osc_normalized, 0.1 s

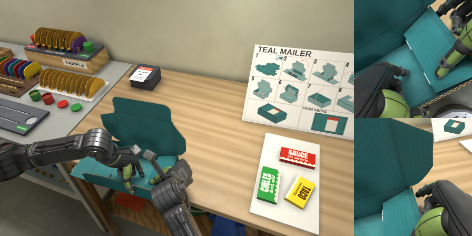R 496 -88 898, 25 60 -76, 88 -47 -8, 75, tips 15 -15 121, 15 105 124, 6 44 74, -10 40 66, -21 39 59. L 421 4 877, -40 -20 -89, -91 -4 42, 38, tips 25 -26 125, 17 -113 121, 6 -44 75, -10 -40 67, -21 -39 60. Base. Camera 96 -328 1580, 65 31 -69, 36 -93 -7

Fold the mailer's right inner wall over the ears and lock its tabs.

[0.000, 0.000, 0.000, 0.000, 0.000, 0.000, -0.56, 0.000, 0.000, 0.000, 0.000, 0.000, 0.000, 0.000, 0.000, 0.000, 0.000, 0.000, 0.000, 0.000, 0.000, 0.000, 0.010, -0.003, 0.050, -0.033, 0.009, 0.005, 0.16, -0.001, 0.013, 0.005, 0.000, 0.000, 0.000, 0.000, 0.000, 0.000, 0.000, 0.000, 0.000, 0.000, 0.000, 0.000, 0.000, 0.000, 0.000]
